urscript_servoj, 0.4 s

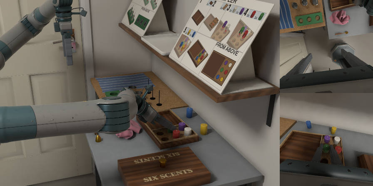R joints 89 7 -106 81 -142 65 -90, 823 56 51, 77 5 -64, 7 -100 0, 28. L joints 110 61 -72 119 118 -115 66, 439 338 315, 0 0 -100, 0 -100 0, 128. Torso joints 572. Base. Camera 324 -1124 751, 27 88 -39, 95 -30 -1
servoj([1.5502, 0.1224, -1.8436, 1.4093, -2.4741, 1.1274, -1.5713]) # right
rq_move(198) # right
servoj([1.9243, 1.0592, -1.2528, 2.0758, 2.0625, -2.0095, 1.1568]) # left
rq_move(0) # left
set_torso([0.572])
set_base([0.000, 0.000, 0.0000])

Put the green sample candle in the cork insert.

servoj([1.5503, 0.1223, -1.8431, 1.4088, -2.4665, 1.1275, -1.5754]) # right
rq_move(168) # right
set_base([0.000, 0.000, -0.0002])
